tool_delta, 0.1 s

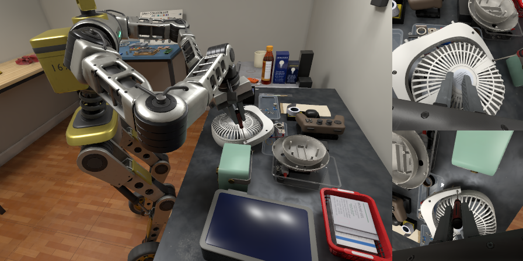R 104 370 584, 27 96 7, -94 28 -21, 14. L 108 427 702, 58 73 -35, -51 0 -86, 16. Base. Camera 1271, -5 57 82, 100 8 0

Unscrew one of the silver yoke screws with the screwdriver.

R500502506500501513486 L494500507500498500500 B500500500
